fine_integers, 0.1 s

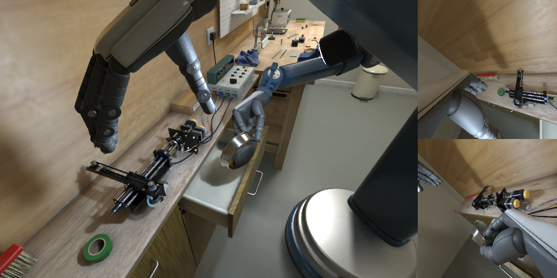R 546 -225 937, 21 91 -36, 94 -29 -18, 0, tips 23 56 176, 34 78 179, 10 75 177, -14 61 79, -31 59 72. L 831 -68 1202, 0 0 -100, -100 0 0, 136, tips 21 15 175, 30 -148 177, 6 -149 178, -18 -150 173, -40 -147 146. Camera 838 215 1381, -22 -73 -65, -94 33 -6
54637,-22498,93650,-17571,-11332,-10299,0,2257,5562,17615,3419,7807,17910,955,7477,17736,-1436,6073,7943,-3115,5925,7246,83077,-6825,120195,-22219,22206,35,13630,2133,1545,17529,2993,-14846,17697,568,-14899,17792,-1781,-14996,17259,-3989,-14702,14587

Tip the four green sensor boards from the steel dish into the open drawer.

54799,-23551,93383,-16373,-10261,-10654,0,2411,8100,16593,3000,5967,17181,826,6472,17236,-1484,6057,7951,-3056,5918,7256,83071,-6800,120196,-22220,22207,23,13630,2133,1545,17529,2993,-14846,17698,568,-14899,17792,-1781,-14996,17259,-3989,-14702,14587
